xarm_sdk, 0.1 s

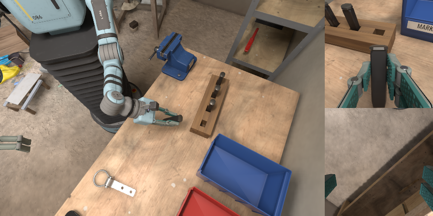R 553 -212 106, 0 0 -100, 0 100 0, 120. L 575 376 92, 18 77 -61, 95 -31 -10, 24. Camera 793 313 662, -43 6 -90, 23 97 -5
right.set_servo_cartesian([552.6, -211.9, 106.2, -179.9, -0.1, -180.0])
right.set_gripper_position(850)
left.set_servo_cartesian([574.7, 376.1, 91.7, -170.5, -51.5, 64.4])
left.set_gripper_position(167)

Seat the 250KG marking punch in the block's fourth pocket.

right.set_servo_cartesian([552.2, -212.1, 106.4, -179.9, 0.0, -180.0])
left.set_servo_cartesian([580.6, 415.8, 121.6, -163.0, -67.6, 54.1])
left.set_gripper_position(123)
